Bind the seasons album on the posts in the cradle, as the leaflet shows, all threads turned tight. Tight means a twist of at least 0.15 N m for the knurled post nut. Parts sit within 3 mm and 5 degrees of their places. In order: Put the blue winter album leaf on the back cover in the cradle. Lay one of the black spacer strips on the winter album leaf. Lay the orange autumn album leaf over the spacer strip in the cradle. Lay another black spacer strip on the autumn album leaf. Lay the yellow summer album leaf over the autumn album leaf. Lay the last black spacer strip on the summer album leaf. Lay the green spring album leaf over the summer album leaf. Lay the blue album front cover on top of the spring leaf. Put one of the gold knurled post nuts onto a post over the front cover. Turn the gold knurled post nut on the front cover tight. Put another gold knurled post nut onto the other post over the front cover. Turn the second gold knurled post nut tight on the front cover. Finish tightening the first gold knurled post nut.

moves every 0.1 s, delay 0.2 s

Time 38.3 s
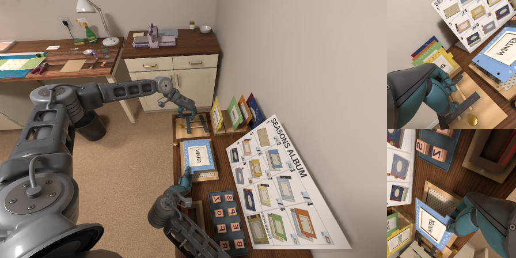C554 R494661309518508598526596488000t515542624i520554625m506551625r490543556e542637207 L490652378499600501400499503022t515472624i524435625m506435626r490459566e398581329 E548555

R499504500e492505495
R499504500e491506494
R500502500499500500500e493505495
R501501501498500500500e495503498
R500500500498500500500
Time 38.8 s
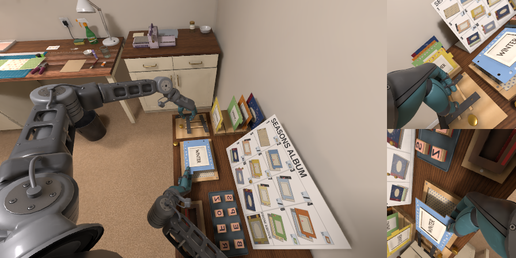C554 R494662309519508598526596487000t515542624i520554625m506551625r490543556e539639205 L490653378499600501400499503022t515472624i524435625m506435626r490459566e398581329 E548555

R500500501498500500500 L500499500
R500501500498500499500
R500501500498500499500
R499500500498500500500
R500500501
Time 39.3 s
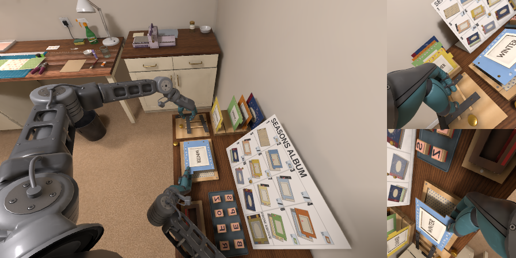C554 R494663309519511597527595484000t515542624i520554625m506551625r490543556e538639206 L491652378499600501400499503022t515472624i524435625m506435626r490459566e398581329 E548555

R500500501498500500500
R500500501497500499500
hold
R500500501499500500500
hold
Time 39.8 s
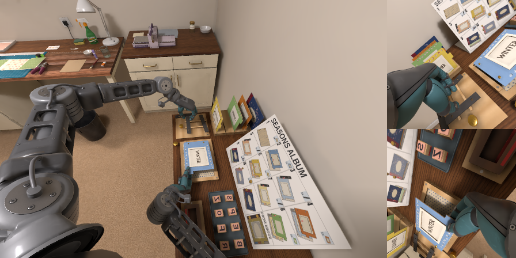C555 R492664307519515597528594480000t515542624i520554625m506551625r490543556e535640204 L489653376499600501400499503022t515472624i524435625m506435626r490459566e396581327 E548555

hold
hold
Lt500501501i500498501m500500499
Lt500509502i499488502m499507494
Lt500523502i496474502m499519477
Lt500533499i493466498m499521461
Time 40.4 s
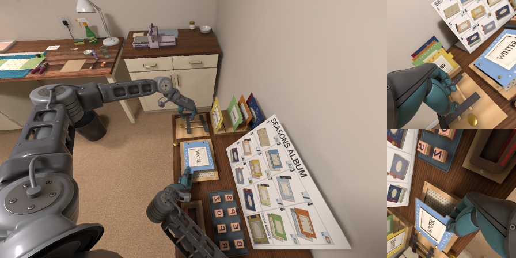C554 R494663309519516597527594479000t515542624i520554625m506551625r490543556e537639207 L491652378499600501400499503025t515474625i524432626m506437624r490459566e398581329 E548555

Lt500531497i494472496m501512463
Li495484496m501504474
hold
Lm500501494
Lm500499496
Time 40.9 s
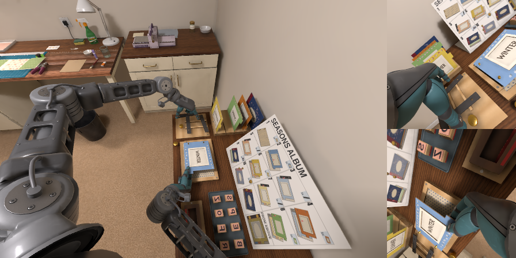C554 R494663309519516597527594479000t515542624i520554625m506551625r490543556e537639207 L491652378499600501400499503070t515511623i516395624m506457578r490459566e398581329 E548555

Rt496534480
hold
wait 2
R500499500499500500500t500530484m499486492 L502501501t500496501i499504501
Rt497515494i500491497m499494497 L505502502500498500500t500484501i499518499
R500498501499500500500t500499500i500501500m500501500 L508503503500497500500t500484500i499517498
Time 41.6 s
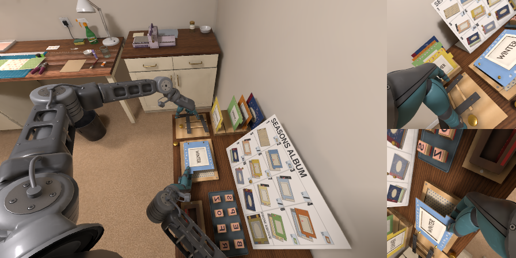C554 R494663309519516597527594479000t515542624i520554625m506551625r490543556e537639207 L491652378499600501400499503072t515512623i516394624m506456574r490459566e399581329 E548555

R500498501498500500500t499498500i500503500m501503500 L510504503500496500500t500487496i500514493
R500499501496501502500t499496500i499504500m501504500 L512504503500496499500t500491491i501513484
R500500501494502505500t499491500i500508500m500510500r500498503 L512504504500496499500t501489484i502511486
R501501501490503509500i502509500m500508500r500499505e497496507 L512505504500496500500t501490486i502510490
R500502502488504512500t500495500i502503500r500499505e501491513 L512505504500495500500t501489490i501508497
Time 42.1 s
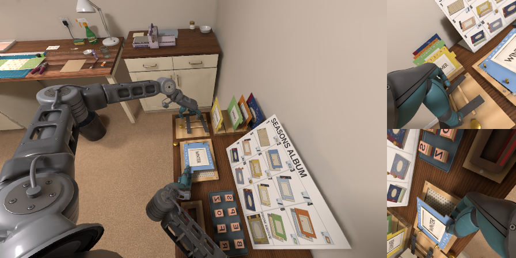C554 R494663310520521596525593475003t515539624i520558625m506555625r490543556e536638208 L495654380500600501400500497038t515491619i515421613m506456574r490459566e402583331 E548555

R501503502486504513500i503499500r500499506e506487518 L512504505500495500500t501490497i501505500
R500503502486505513500e508484520 L512504504500496500500t500495499i500502500
R501502503485505513500i502498500m500502501r500498504e507484519 L512505504500496500500t500497499i501505499m500500499r500500499
R501501503486504513500m500501500e505486516 L512505504500496500500t500501500i500502500m500501500r500501500
R500501498488503511500m500499500e507489510 L512505504500495500500t500499500
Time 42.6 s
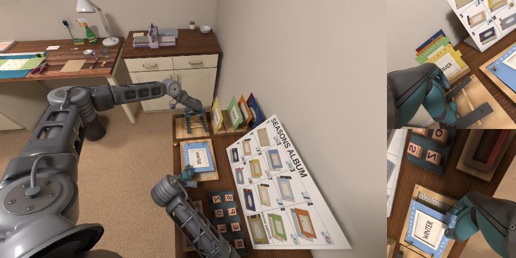C554 R494665310520545587504588453015t515532624i523563626m506562625r490541564e538632216 L501656382500600500401500490020t517477607i517429608m506456574r490459566e407585332 E548555

R498500491491503509500i500499500m500499500r500500501e510491506 L512504503500495500500t500497499i500503499
R497497482495502505500e515493501 L512504503500496500500t501489497i502510496m500500497r500499498
R496493476e519494498 L512504504500496500500t501499500i500499500m500499500r500499500
R496486475501499498500e521491499 L512505504500496500500t500502501
R498483479503498496500e521488502 L512505504500495500500
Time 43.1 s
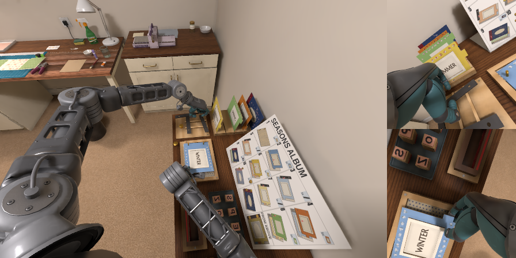C555 R491666303516561578488579440014t515532624i524562626m506561626r490540566e542629216 L505659382499600500402499482009t517471605i518437605m506457572r490460565e410588332 E548555

R503483488507496492500e518487503 L511506504500496499500m500500501
R507487497510494489500 L510507504500496500500
R509490503512494486500 L507512502500497500500
R510491505512494486500e508497499 L505514501
R510491506513494486500e503506493 L501515501
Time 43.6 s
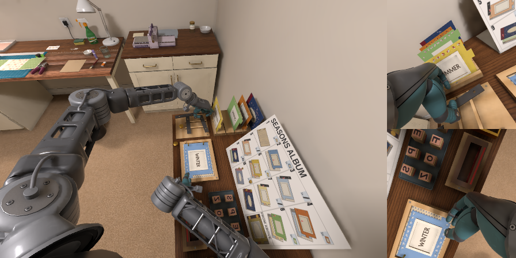C555 R493658297518550585502586449014t515532624i524561626m506561626r490540566e550623218 L511663383500600500403499475017t517475606i517431607m506456574r490459566e416590332 E548555

R511492505513493486500e501513487 L500512500
R511492505513493485500e500514485 L500507500
R511491506513493486500e500514484 L500503500
R511491506513494486500e503509486
R512491506513494486500t500497500i500503500m500504500e509501492
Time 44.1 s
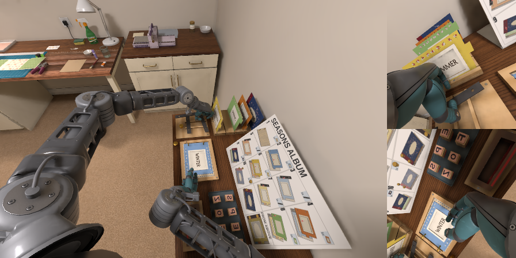C554 R500651302516525595529591471014t515532624i524561626m506561626r490540566e554627214 L514667386500600500403500474017t517475606i517431607m506456574r490459566e419591334 E548555

R512492506513494485500
R512492506513494485500t500497500i500503500
R512492506513493486500m500501500
R511491506513493486500
R511491507512493486500
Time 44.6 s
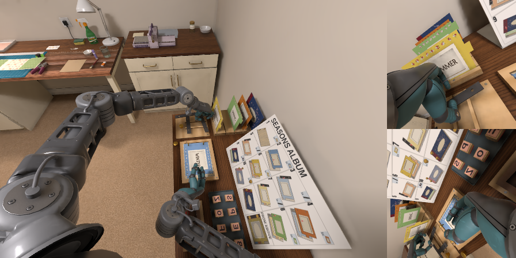C555 R504647303509500600554584496020t515529624i524564626m506565626r490540566e558625210 L512668384500600500403500474017t517475606i517431607m506456574r490459566e417592332 E548555

R511492507512494487500
R510493506510495489500
R508495504507497492500
R504497502504498495500
hold
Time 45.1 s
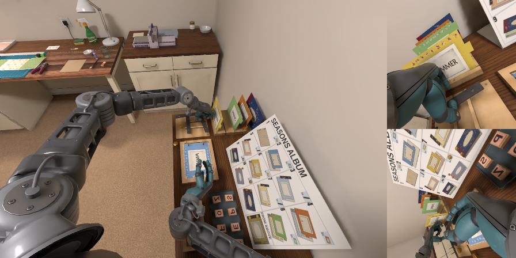C555 R508642306496479598570569518021t515529624i524565626m506565626r490540566e564620210 L512668384500600500403500474017t517475606i517431607m506456574r490459566e417592332 E548555

hold
hold
L500504500
L500509500
L500514499
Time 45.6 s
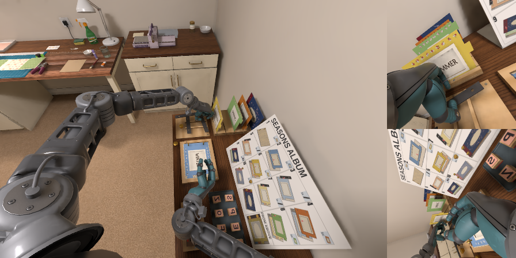C554 R511641309494477597572567520021t515529624i524565626m506565626r490540566e566619212 L514668386500600500403500474017t517475606i517431607m506456574r490459566e419592334 E548555

L500516499
L500515499
L500512500
L500506500
L500502500
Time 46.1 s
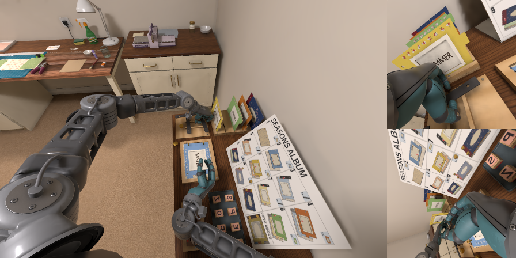C555 R509641307494477597572567520021t515529624i524565626m506565626r490540566e564620210 L512676383500600500403500474017t517475606i517431607m506456574r490459566e419596332 E548555

hold
Lt500495500i500504500
hold
Lt501496500i501505500
Lt501498500i501505500
hold
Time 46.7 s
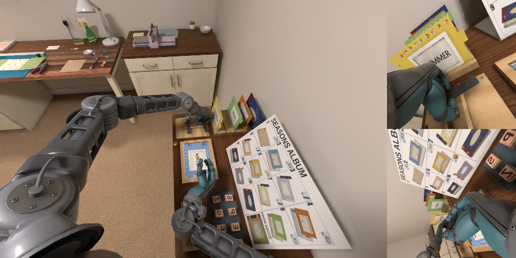C554 R511641309494477597572567520021t515529624i524565626m506565626r490540566e566619212 L514675386500600500403500474011t517471606i518435607m506456574r490459566e421595334 E548555

Lt500502500i499500500
Lt500500499i500501499m500500499r500500499
Lt500497498i500503498m500500497r500500497
L500499500t500496498i501505498
L500496500t500496499m500500497r500500497
